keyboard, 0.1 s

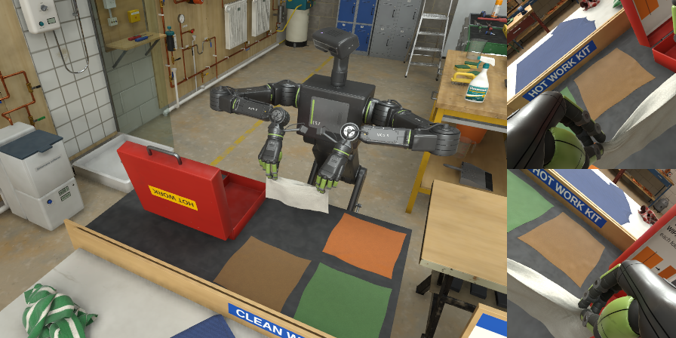R 86 795 1141, 5 100 -2, -40 0 -92, 0, tips 16 42 122, 24 54 125, 6 53 123, -10 43 56, -22 41 51. L 256 794 1057, -9 99 5, 56 1 83, 0, tips 15 -39 124, 25 -51 125, 5 -52 124, -10 -43 56, -22 -42 51. Base. Camera 996, 0 56 83, 100 -1 0

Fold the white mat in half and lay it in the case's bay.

B 0 1 -0.8
